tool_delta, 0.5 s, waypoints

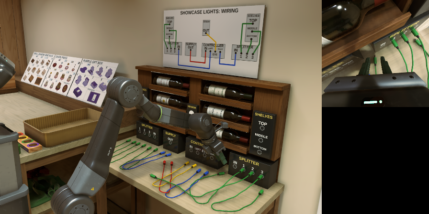R 282 554 1163, 49 85 19, 37 -1 -93, 30. Base. Camera 1414, 0 26 97, 100 -1 0

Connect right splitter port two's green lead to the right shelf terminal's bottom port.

R466496553499500502500 B500500500
